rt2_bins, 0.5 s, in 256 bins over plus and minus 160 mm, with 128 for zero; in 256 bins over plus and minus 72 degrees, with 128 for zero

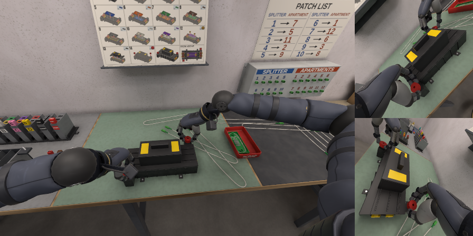R 508 -219 71, 0 0 -100, 64 77 0, 20, tips 16 31 124, 24 65 125, 7 66 125, -10 40 64, -21 39 58. L 436 40 71, 0 1 -100, -88 48 1, 19, tips 17 -31 123, 24 -64 125, 6 -65 125, -9 -40 62, -21 -39 56. Base. Head -20 39. Camera 131 -30 518, 73 -27 -62, -35 -94 0

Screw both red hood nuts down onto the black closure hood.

0 127 129 128 127 129 52 244 128 129 128 128 128 128 128 128 128 128 128 124 128 128 125 129 129 128 128 128 52 244 128 128 128 128 128 128 128 128 128 127 128 126 128 128 126 128 128 128 128 128
